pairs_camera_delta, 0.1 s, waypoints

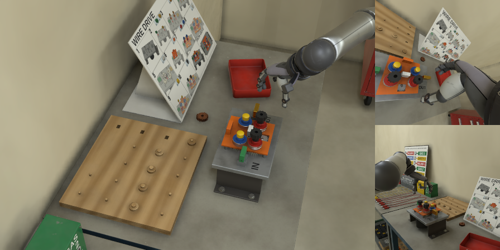R 216 -75 1291, -1 72 70, -60 -56 57, 68, tips 13 -1 104, 20 80 105, 5 80 105, -8 34 55. Base. Camera 1075, 1 -71 -70

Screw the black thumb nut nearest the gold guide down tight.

position x=+26 y=-22 z=-32 rotation rx=+0.0 ry=+0.1 rz=-0.2 grip=+1 thumb thumb_x=+0 thumb_y=-1 thumb_z=+0 index index_x=+0 index_y=+1 index_z=+0 middle middle_x=+0 middle_y=+1 middle_z=+0 ring ring_x=+0 ring_y=+0 ring_z=+0 | base forward=+0 left=+0 turn_left=+0.0
